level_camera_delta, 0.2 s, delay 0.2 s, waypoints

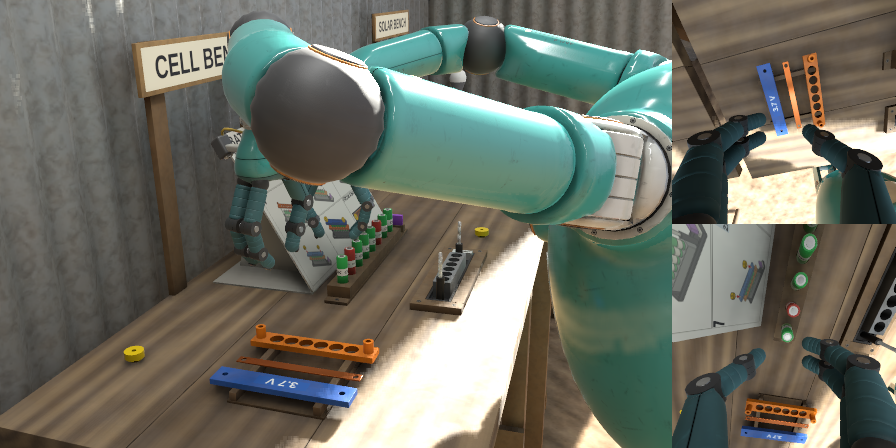R -13 352 1045, 0 100 0, 100 -1 -10, 40, tips 0 -29 145, 12 28 147, -12 28 147. L -83 280 770, 0 100 1, 60 0 80, 39, tips 0 29 146, 12 -27 146, -12 -27 146. Base. Camera 1322, -1 31 95, 100 4 0

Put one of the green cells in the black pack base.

R500500500499501501501t500500499i500501500m500501500 L500500500499499500499t500500500i500500500m500500500 B500500500
